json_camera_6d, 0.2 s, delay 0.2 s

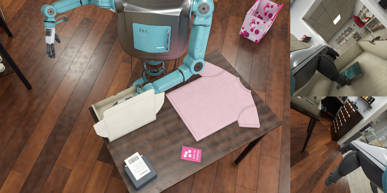R -535 -287 1604, 2 52 86, -15 85 -51, 96, tips 15 -12 123, 21 106 124, 4 106 125. L -155 92 1443, -52 67 53, 70 -1 71, 87, tips 15 4 124, 21 -98 126, 4 -98 126. Base. Camera 1334, -2 -52 -86
{"right": {"position": [-0.535, -0.287, 1.604], "rotation": [0.988, 0.119, -0.098, -0.152, 0.849, -0.507], "gripper": 0.096, "thumb": [0.015, -0.012, 0.123], "index": [0.021, 0.106, 0.124], "middle": [0.004, 0.106, 0.125]}, "left": {"position": [-0.155, 0.092, 1.443], "rotation": [-0.479, -0.745, 0.463, 0.704, -0.011, 0.710], "gripper": 0.087, "thumb": [0.015, 0.004, 0.124], "index": [0.021, -0.098, 0.126], "middle": [0.004, -0.098, 0.126]}, "base": [0.000, 0.000, 0.000]}

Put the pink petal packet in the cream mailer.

{"right": {"position": [-0.535, -0.287, 1.604], "rotation": [0.988, 0.119, -0.098, -0.153, 0.848, -0.507], "gripper": 0.096, "thumb": [0.015, -0.012, 0.123], "index": [0.021, 0.106, 0.124], "middle": [0.004, 0.106, 0.125]}, "left": {"position": [-0.143, 0.086, 1.446], "rotation": [-0.480, -0.745, 0.463, 0.703, -0.011, 0.711], "gripper": 0.087, "thumb": [0.015, 0.005, 0.124], "index": [0.021, -0.097, 0.126], "middle": [0.004, -0.098, 0.126]}, "base": [0.000, 0.000, 0.000]}
